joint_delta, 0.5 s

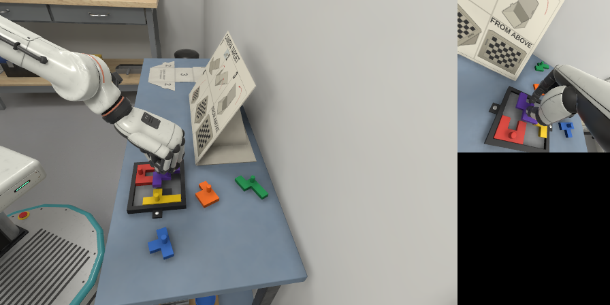R joints -24 8 114 -13 25 3, 591 254 858, -1 -1 -100, 94 35 -1, 0, tips 21 54 176, 24 81 177, 9 64 89, -14 61 79, -31 59 72. Torso joints 372. Base. Camera 887 -137 1352, -22 71 -67, 93 36 7

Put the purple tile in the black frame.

R505499512534475473501t501516495i502484494m500500500r500500500l501500500 B500500500
